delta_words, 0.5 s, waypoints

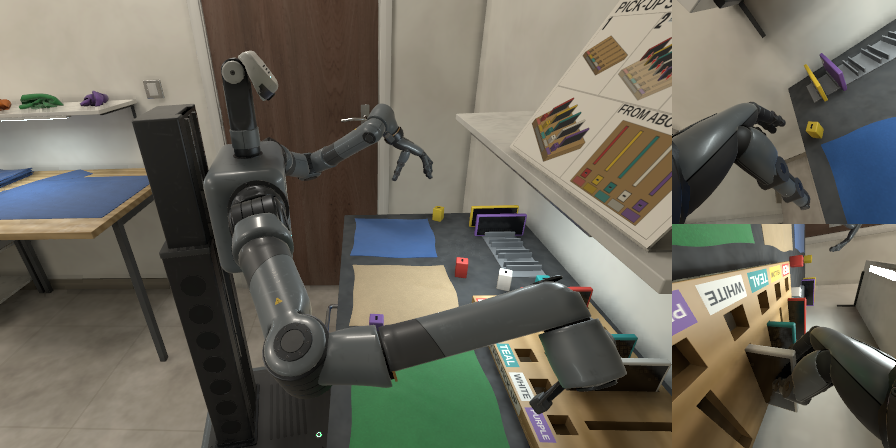R 416 504 438, 74 68 0, 1 -1 100, 6, tips 17 33 123, 24 56 125, 6 55 124, -14 43 57. L 235 427 1186, 0 100 0, -99 0 -15, 96, tips 17 13 122, 29 -106 123, 6 -107 125, -18 -107 121. Base. Camera 1379, -2 45 89, 100 5 0

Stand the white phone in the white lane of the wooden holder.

R down 9 tipaway 0 close 6t505531486i498481492m500486493r500500500 L right 0 B500500500
